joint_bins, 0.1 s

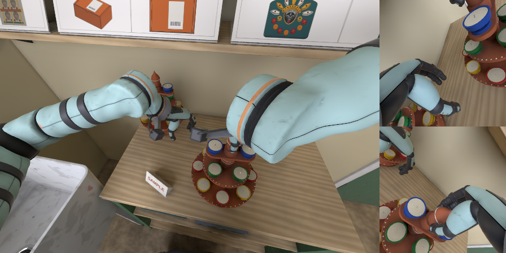R joints 136 57 -97 137 113 -99 151, 403 -81 1006, 0 -1 -100, 98 -22 0, 27, tips 12 20 105, 18 60 105, 3 59 105. L joints 76 52 -48 119 94 -88 55, 480 50 943, 0 0 -100, -64 77 0, 49, tips 13 -8 104, 18 -70 105, 4 -70 105. Torso joints 175. Base. Camera 192 7 1290, 67 5 -74, 6 -100 -1

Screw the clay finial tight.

110 141 143 131 113 147 78 101 129 127 128 128 128 128 128 128 128 128 128 128 128 128 128 128 156 128 128 128 128 128 128 128 128 128 128 128 128 128
